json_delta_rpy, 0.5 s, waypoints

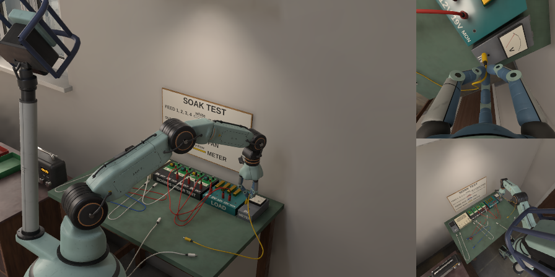R 598 -249 120, 0 0 -100, 50 -86 1, 2, tips 0 -8 146, 10 5 148, -7 4 146. Base. Camera -752 -960 1131, 74 51 -45, 58 -81 3

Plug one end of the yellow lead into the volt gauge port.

{"arm": {"position": {"x": 5.5, "y": -16.0, "z": -9.0}, "grip": 0.00, "thumb": {"thumb_x": 0.0, "thumb_y": 1.6, "thumb_z": -0.7}, "index": {"index_x": -4.1, "index_y": -1.8, "index_z": -1.4}, "middle": {"middle_x": 1.4, "middle_y": -0.9, "middle_z": -1.2}}, "base": {"forward": 0.0, "left": 0.1, "turn_left": 0.0}}
